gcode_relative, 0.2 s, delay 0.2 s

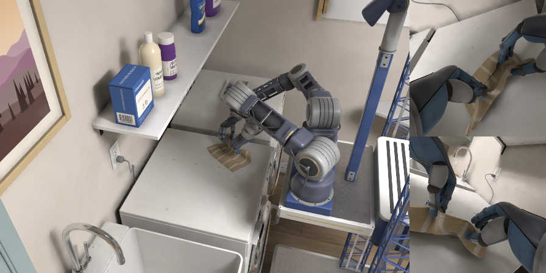R 618 -296 62, -9 57 -82, 68 64 36, 20, tips 13 23 105, 18 55 105, 3 55 106, -10 56 102. L 556 -245 62, 3 -36 -93, -71 -66 23, 0, tips 11 -35 105, 19 -42 105, 2 -39 106, -11 -38 102. Camera 259 1223 1377, 23 -73 -64, -96 -29 -1

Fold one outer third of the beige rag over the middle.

T1 G91 G1 X-2.4 Y-2.0 Z-0.8 A0.0 B0.0 C0.0 S1.5
T1 M100 (thumb) 0.0 3.2 0.1
T1 M100 (index) 0.0 -3.3 0.1
T1 M100 (middle) 0.0 -3.8 0.1
T1 M100 (ring) 0.0 -4.1 0.1
